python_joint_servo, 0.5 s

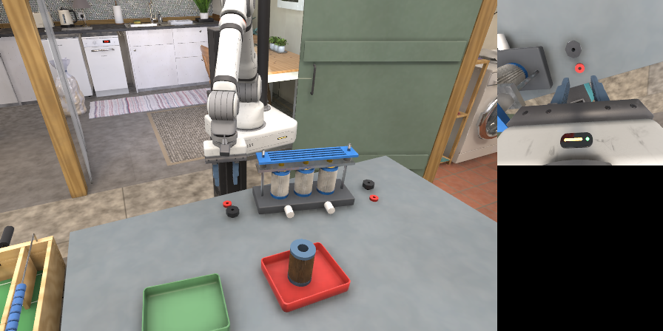R joints 34 29 104 0 47 -16, 493 -289 90, -1 0 -100, -30 -95 0, 41. Torso joints 494. Camera 1187 -577 583, -76 40 -51, 46 89 0
arm.servo_j([0.586, 0.500, 1.819, -0.006, 0.829, -0.273])
arm.gripper.move(0.041)
torso.move(0.494)

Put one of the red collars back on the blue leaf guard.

arm.servo_j([0.586, 0.560, 1.840, -0.006, 0.747, -0.264])
